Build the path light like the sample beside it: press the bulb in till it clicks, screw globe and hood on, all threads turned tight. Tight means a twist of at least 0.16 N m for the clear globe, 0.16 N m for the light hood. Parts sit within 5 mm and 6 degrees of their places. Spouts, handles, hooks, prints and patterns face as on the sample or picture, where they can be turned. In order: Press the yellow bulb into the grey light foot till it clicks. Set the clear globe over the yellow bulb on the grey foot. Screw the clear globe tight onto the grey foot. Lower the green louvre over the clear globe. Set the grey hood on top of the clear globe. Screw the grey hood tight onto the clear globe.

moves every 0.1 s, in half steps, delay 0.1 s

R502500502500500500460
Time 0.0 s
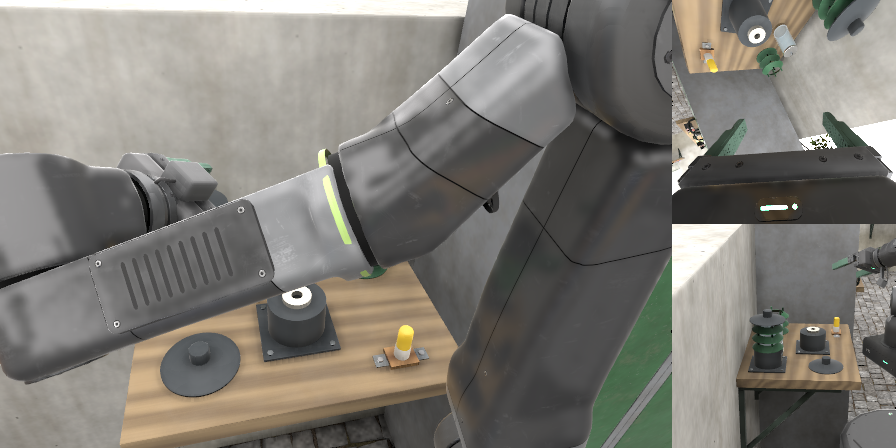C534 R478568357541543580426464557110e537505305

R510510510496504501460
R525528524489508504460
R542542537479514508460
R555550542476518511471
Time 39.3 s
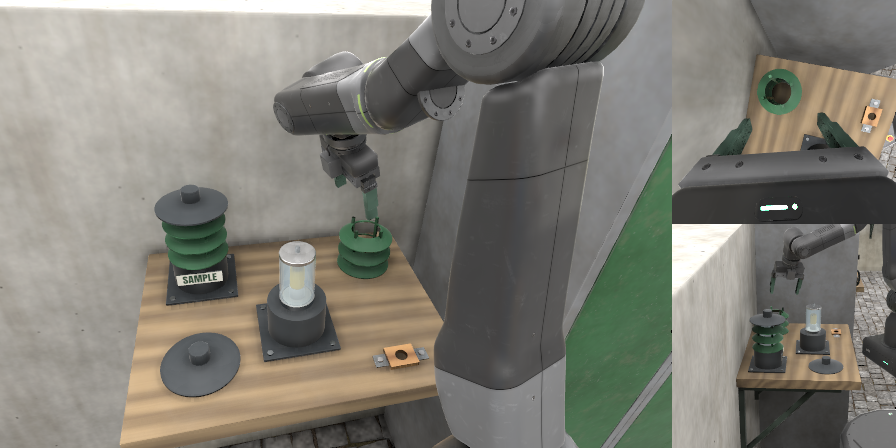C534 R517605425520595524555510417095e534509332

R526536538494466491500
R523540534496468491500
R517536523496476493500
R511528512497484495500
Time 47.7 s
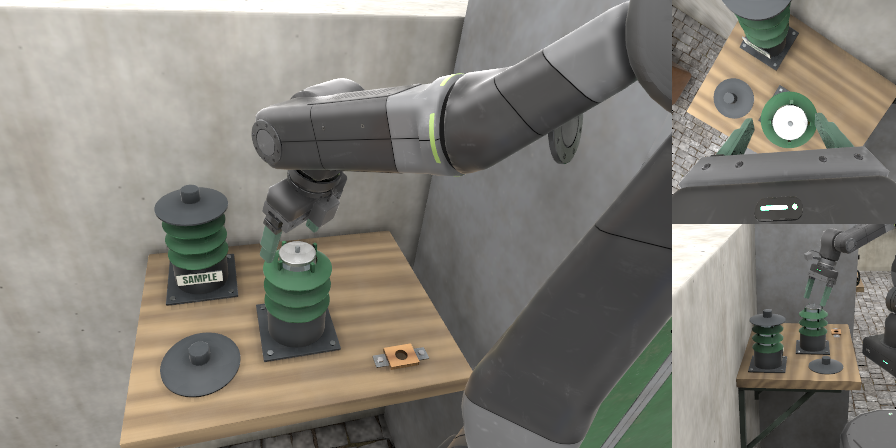C534 R488600386478595523560495579077e551504306

R422526456500470488500
R424542458498470488500
R431556461495470487500
R438564463493472485500
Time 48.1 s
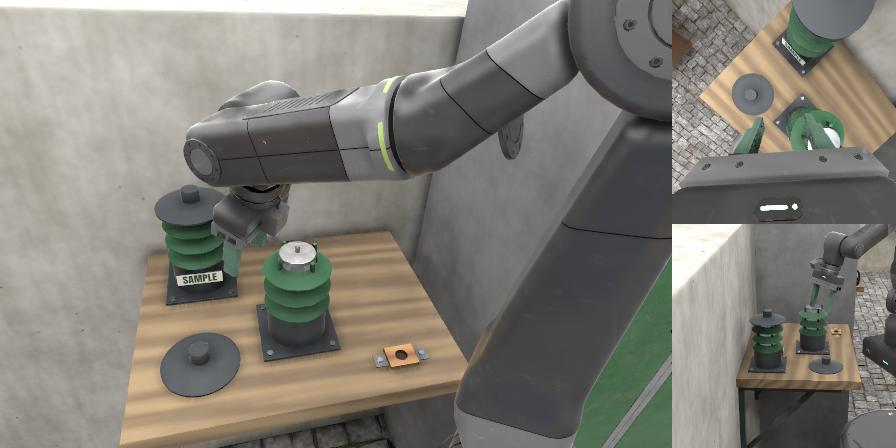C534 R472604377482597519540490591057e543505311

R444570466491474485500
R453576468489474486500
R466576474487474484500
R478572480487476484500
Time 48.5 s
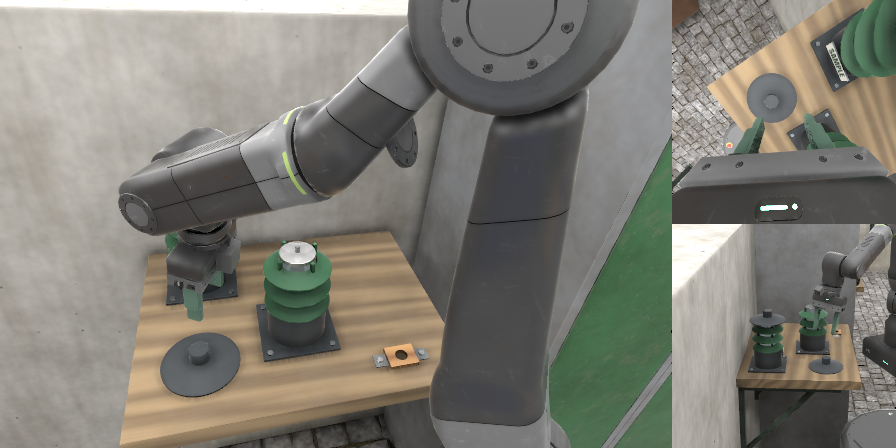C534 R459620369491599510519492598057e524508318

R490554490489484488500
R499534494493490493500
R502514498495494497500
hold
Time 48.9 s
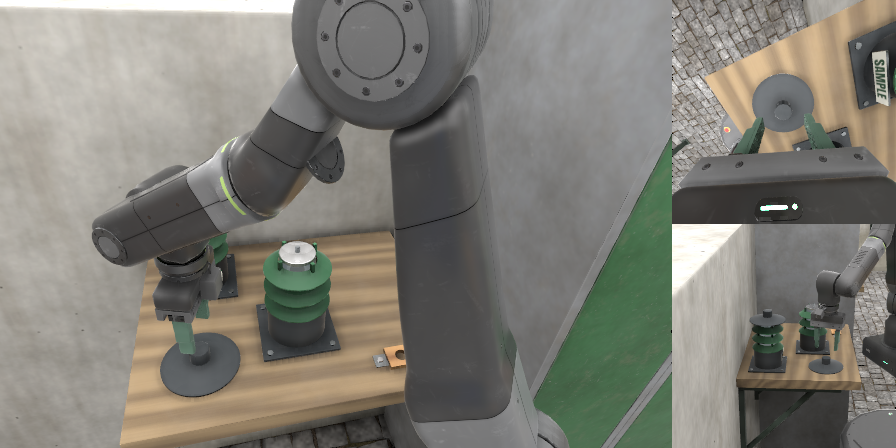C534 R456633366500600501505499600057e511513323

hold
hold
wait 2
R504498499
hold
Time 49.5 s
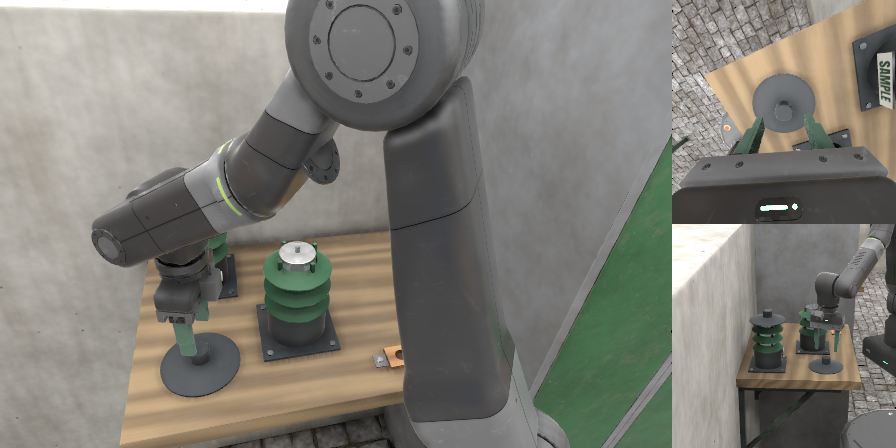C534 R456633366500600500504500600057e511513324

hold
hold
R502512500
R500528500
R500540500
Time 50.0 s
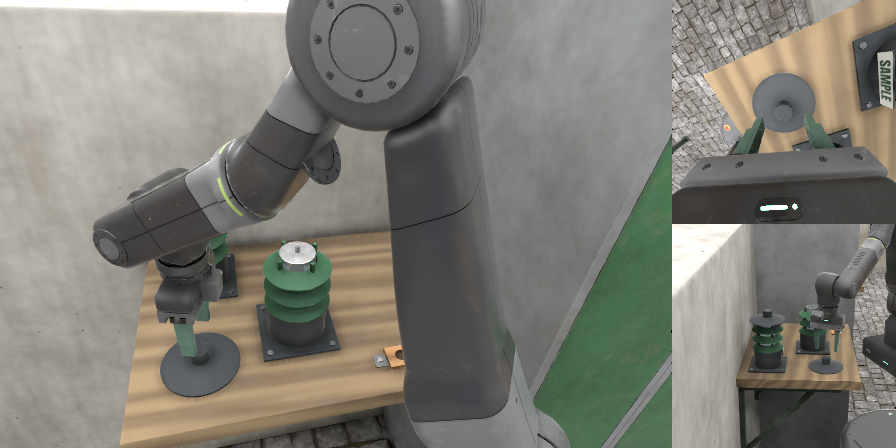C534 R456634366500600500504500600057e510514324

R500544500500500502500
R502536500
R504524499
R502510500
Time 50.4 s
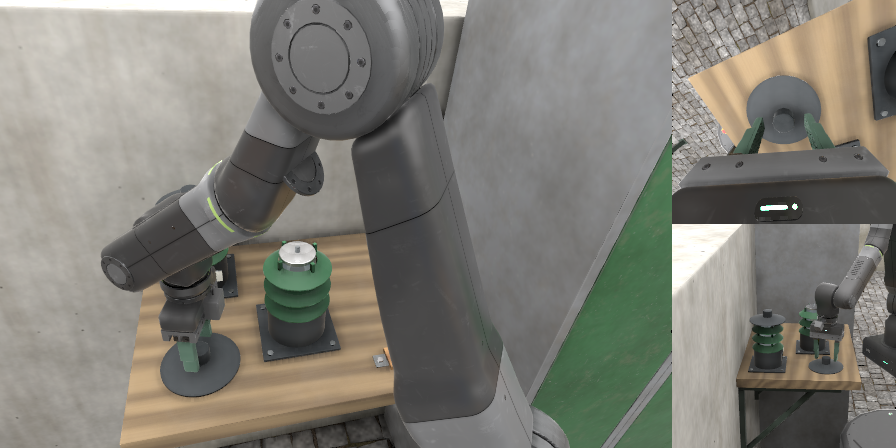C534 R456643366500600500504500600057e505516327

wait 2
R502498500500500500460
R502498500500500500460
R502498500500500500460
hold
